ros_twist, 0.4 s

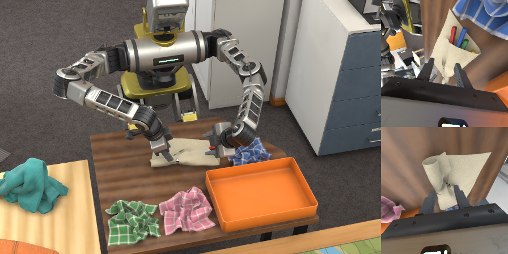R 453 -90 857, -12 39 -92, -99 7 15, 45. L 473 45 879, -62 -34 -70, 76 -5 -65, 49. Base. Camera 1727 -407 2164, -71 22 -67, 28 96 2

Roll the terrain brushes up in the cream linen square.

right_twist: {linear: {x: -0.002, y: -0.059, z: 0.071}, angular: {x: -0.03, y: -0.10, z: 0.01}}
right_gripper: {position: 0.045}
left_twist: {linear: {x: -0.007, y: 0.047, z: 0.034}, angular: {x: -0.01, y: -0.45, z: 0.00}}
left_gripper: {position: 0.050}
cmd_vel: {linear: {x: 0.000, y: 0.000}, angular: {z: 0.000}}
